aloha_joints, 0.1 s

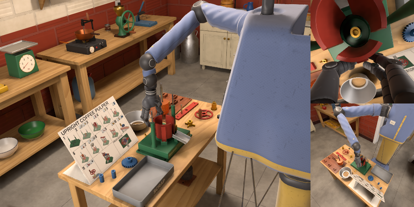R joints 92 40 -118 110 -63 -7 93, 670 -207 110, 0 3 -100, 42 91 3, 13, tips 0 -19 177, 15 20 178, -15 13 176. Torso joints 798. Base. Camera -177 1094 1057, 47 -75 -47, -86 -50 -6
[1.603, 0.695, -2.061, 1.926, -1.091, -0.131, 1.625, 0.08, 0.000, -0.019, 0.177, 0.015, 0.020, 0.178, -0.015, 0.013, 0.176, 0.798, 0.000, 0.000, 0.000]

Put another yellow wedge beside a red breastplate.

[1.601, 0.695, -2.061, 1.924, -1.090, -0.131, 1.624, 0.00, 0.000, -0.015, 0.175, 0.015, 0.015, 0.176, -0.015, 0.011, 0.175, 0.798, 0.000, 0.000, 0.000]
